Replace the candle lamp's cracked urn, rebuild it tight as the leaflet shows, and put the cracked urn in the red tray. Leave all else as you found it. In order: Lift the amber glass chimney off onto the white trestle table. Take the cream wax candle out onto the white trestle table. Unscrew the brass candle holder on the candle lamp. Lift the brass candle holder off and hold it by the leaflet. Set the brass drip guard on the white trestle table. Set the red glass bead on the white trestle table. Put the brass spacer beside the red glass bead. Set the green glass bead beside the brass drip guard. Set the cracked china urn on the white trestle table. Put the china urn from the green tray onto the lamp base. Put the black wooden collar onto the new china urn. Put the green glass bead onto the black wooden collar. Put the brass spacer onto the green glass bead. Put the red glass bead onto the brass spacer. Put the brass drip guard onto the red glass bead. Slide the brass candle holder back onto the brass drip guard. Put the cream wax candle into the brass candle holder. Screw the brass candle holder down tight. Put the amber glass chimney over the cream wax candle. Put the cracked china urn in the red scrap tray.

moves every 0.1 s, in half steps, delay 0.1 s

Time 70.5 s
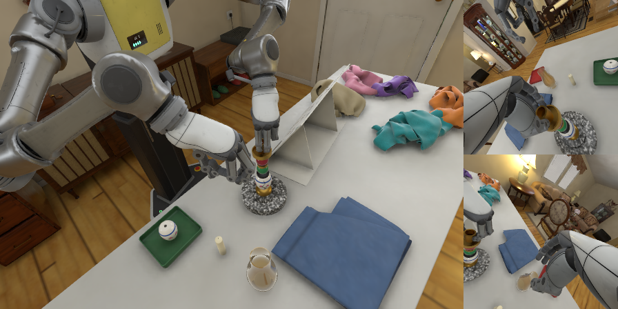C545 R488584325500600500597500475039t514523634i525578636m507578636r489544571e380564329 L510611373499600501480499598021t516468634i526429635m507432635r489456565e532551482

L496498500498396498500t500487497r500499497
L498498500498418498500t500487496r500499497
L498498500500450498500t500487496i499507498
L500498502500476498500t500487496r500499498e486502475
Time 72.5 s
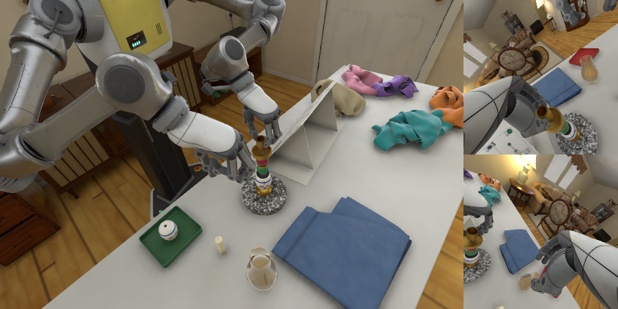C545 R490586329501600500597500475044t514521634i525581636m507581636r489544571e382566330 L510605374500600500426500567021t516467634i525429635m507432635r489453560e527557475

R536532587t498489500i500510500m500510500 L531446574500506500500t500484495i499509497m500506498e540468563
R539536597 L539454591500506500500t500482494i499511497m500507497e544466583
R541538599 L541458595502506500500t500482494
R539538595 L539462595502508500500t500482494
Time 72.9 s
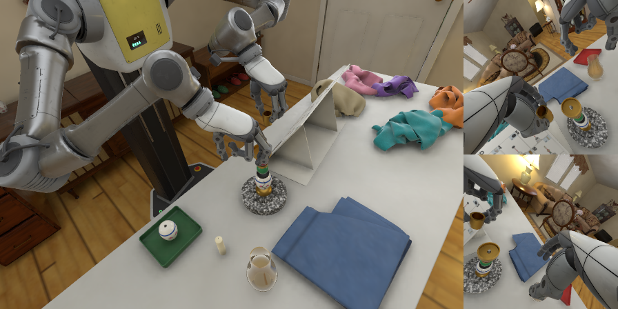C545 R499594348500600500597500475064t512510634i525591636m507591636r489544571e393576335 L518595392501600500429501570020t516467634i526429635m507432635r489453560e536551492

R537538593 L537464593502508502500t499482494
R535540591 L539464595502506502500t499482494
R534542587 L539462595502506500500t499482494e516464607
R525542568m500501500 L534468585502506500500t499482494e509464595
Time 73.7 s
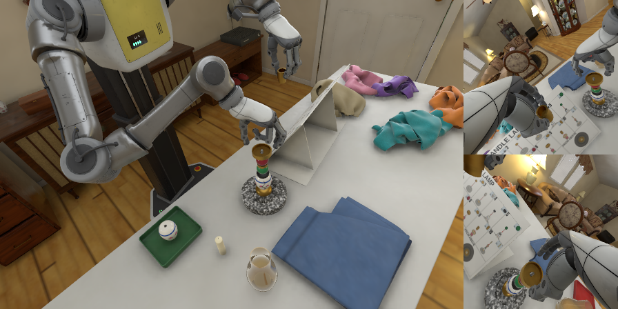C545 R509610373500600500597500475066t512510634i525591636m507592636r489544571e407589347 L531584421500600500434501576020t516467634i526429635m507432635r489453560e541541526

Lt499482495
Lt499482495
Lt499482495
R498502502 Lt499482494
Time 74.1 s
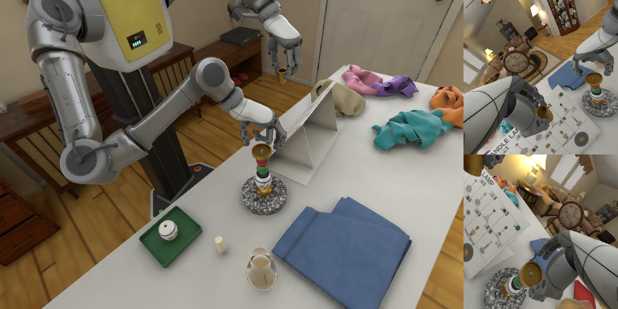C545 R510610373500600500597500475066t512510634i525591636m507592636r489544571e407589347 L531584421500600500434500575020t516467634i526429635m507432635r489453560e541541526

R498516500 Lt499482494
R498528500 Lt499482494
R498530502 Lt499482494
R498526502t500501500i500499500m500497500 Lt499482494m499507498
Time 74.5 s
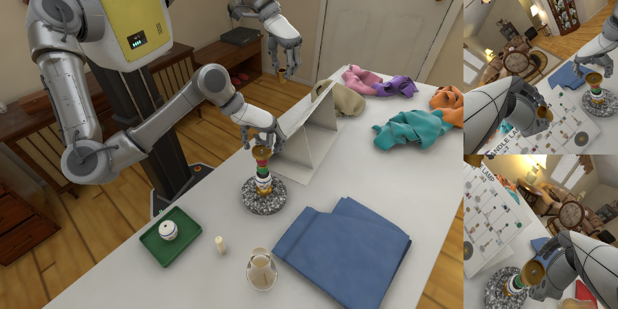C545 R510615373500600500597500475066t512510634i525591636m507592636r489544571e406591348 L531584421500600500434500575020t516467634i526429635m507432635r489453560e541541526

R498518502t501504500i500496500m500495500 Lt499482494
R498510502m500495500 Lt499482494
Rt501504500i500496500m500495500 Lt499482494
Rt501504500i500495500m500494500 L498498502t499482494
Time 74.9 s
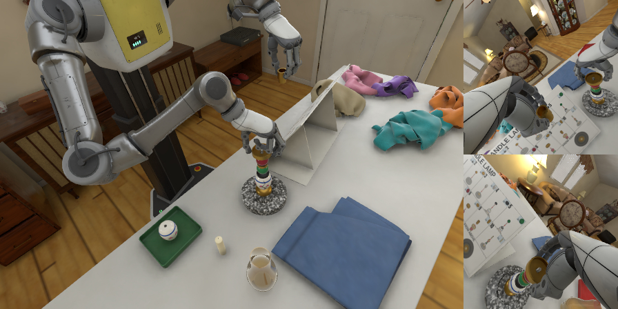C545 R510618373500600500597500475058t512513634i525587636m507587636r489544571e405592349 L531584421500600500434500575020t516467634i526429635m506432635r489453560e541541526

Rt501504500i500495500m500494500 Lt499482494
Rt500499500i500495500m500500499 Lt499482494
Rt500503499i500498499m500498499 Lt498482494
Rt501509499i500496499m500495498r500500498 Lt498482494
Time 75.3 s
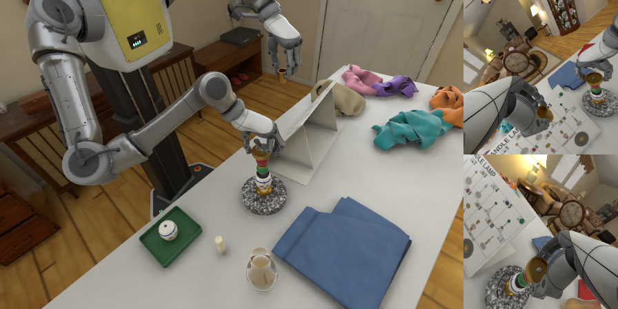C545 R510618373500600500597500475055t512513634i526584636m507585636r489544571e405592349 L531584421500600500434500575020t516467634i526429635m506432635r489453560e541541526

Rt501515499i499494499m500492499r500500497 Lt498482494
Rt501515498i499493499r500500497 Lt498482494
Rt501515498i499492499m499491498r500500497 Lt498482494
Rt501515498r500500497 Lt498482494
R498490500t501515498r500500497 Lt498482494
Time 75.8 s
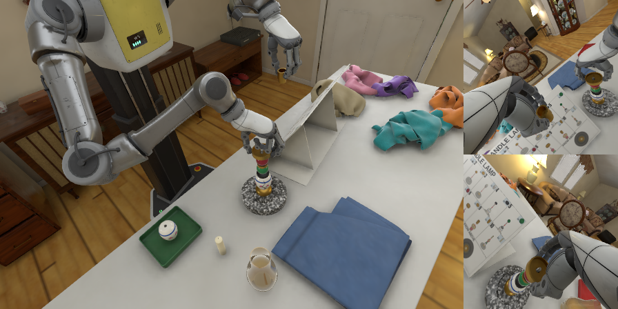C545 R510618373500600500597500475052t513515634i526583635m507584635r489544567e405592349 L531584421500600500434500575020t516467634i526429635m506432635r489453560e541541526

R498468500t501515498r500501497 Lt498482494
R494448502t501515498r500501497 Lt498482494
R478438502t501515498r500501497 Lt498482494
R460450503t500515498r500501497 Lt498482494
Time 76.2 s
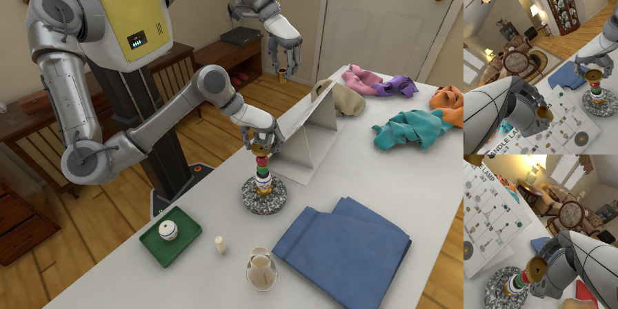C545 R509611373501600500597499475052t513515634i526583635m506583635r489545563e406589346 L531584421500600500434500575020t516467634i526429635m506432635r489453560e541541526

R436494501t500515498 Lt498482494
R420540500t500515498m501492498r500501499 Lt498482494
R414558500t500515498r500501499 Lt497482494
R416562502t500515498 Lt497482494i498512497
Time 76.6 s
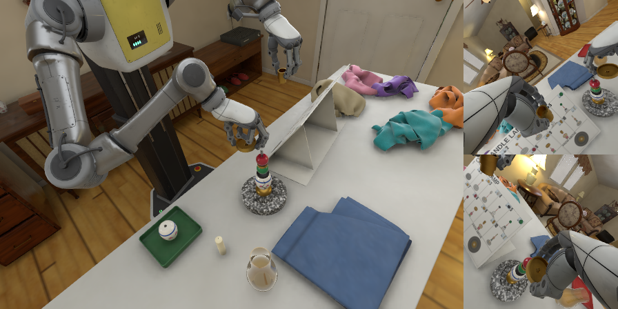C545 R497611373501600500597499475052t513515634i526583635m506583635r489546561e395591345 L531584421500600500434500575020t516467634i526429635m506432635r489453560e541541526

R418562502t500515498 Lt497482494
R420564502t500515498e405510511 Lt497483494
R420564502t500515498 Lt497482494
R418562502t500515498 Lt497482494
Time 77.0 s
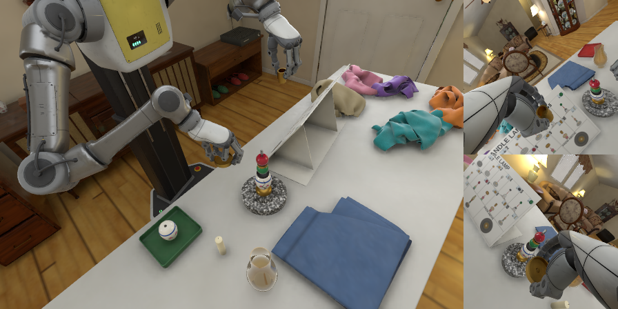C545 R479625373501600500597499475052t513515634i526583635m507583635r489546560e373595348 L531584421500600500434500575020t516467634i526429635m506432635r489453560e541541526

R418560502t500515498 Lt497482494m501506498
R420562502t500515498 Lt497482494
R430566503t500515498 Lt497482494
R442568502t500515498 Lt497482494
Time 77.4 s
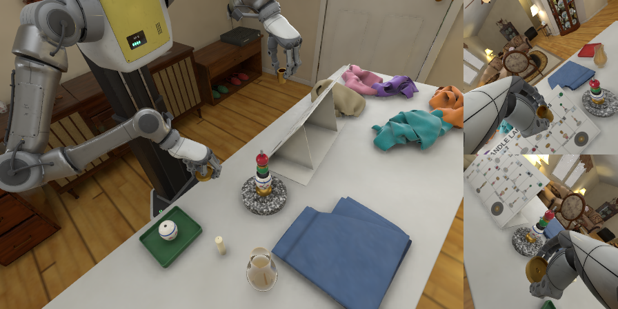C545 R461639373501600500597499475052t513515634i526583635m507583635r489546560e352596354 L531584421500600500434500575020t516467634i526429635m507432636r489453560e541541526

R462564501t500515498 Lt497482494
R478560502t500515498 Lt497482494
R490560503t500515498 Lt497482494
R496558502t500515498 Lt497482494
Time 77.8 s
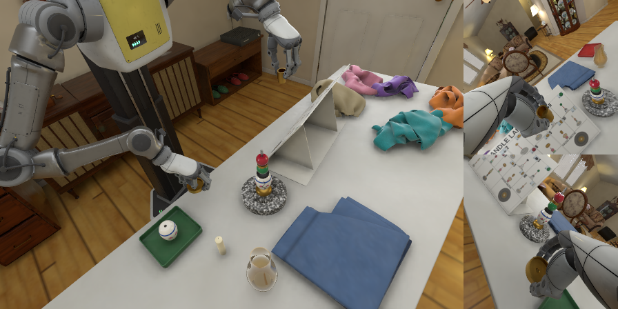C545 R452655374500600500597500475052t513515634i526583635m507583635r489546560e341598363 L531584421500600500434500575020t516467634i526429635m508432636r489453560e541541526

R498552502t500515498e505516514 Lt497482494
R498542502t500515498 Lt497482494
R498522502500500500500t500515498 Lt497482494
Rt500515498 Lt497482494
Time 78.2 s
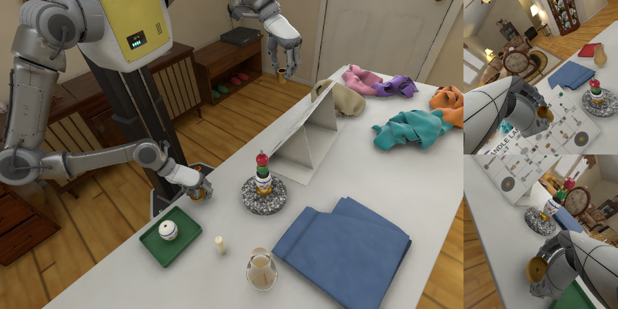C545 R452666374500600500597500475052t513515634i526583635m507583635r489546560e341601365 L531584421500600500434500575020t516467634i526429635m508432636r489453560e541541526

Rt500515498 Lt497482494
Rt500515498 Lt497482494
Rt500515498 Lt497482494
Rt500515498 Lt497482494
R500498500t500515498 Lt497482494
Rt500515498 Lt497482494
Rt500515498 Lt497482494
